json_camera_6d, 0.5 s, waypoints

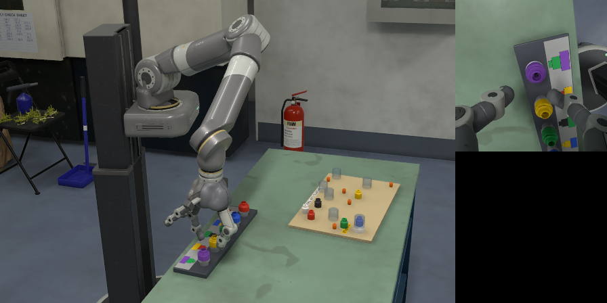R -46 227 1621, -2 91 41, -79 -27 55, 44, tips 0 -35 176, 30 124 157, 0 32 178, -30 124 157. Base. Camera 1718, -3 -93 -37
{"arm": {"position": [-0.046, 0.227, 1.621], "rotation": [-0.615, 0.318, -0.721, -0.788, -0.266, 0.555], "gripper": 0.044, "thumb": [0.000, -0.035, 0.176], "index": [0.030, 0.124, 0.157], "middle": [0.000, 0.032, 0.178], "ring": [-0.030, 0.124, 0.157]}, "base": [0.000, 0.000, 0.000]}

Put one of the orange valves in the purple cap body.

{"arm": {"position": [0.082, 0.194, 1.672], "rotation": [0.338, 0.370, -0.865, -0.941, 0.135, -0.310], "gripper": 0.028, "thumb": [0.000, -0.025, 0.176], "index": [0.030, 0.125, 0.157], "middle": [0.000, 0.024, 0.178], "ring": [-0.030, 0.124, 0.157]}, "base": [0.000, 0.000, 0.000]}
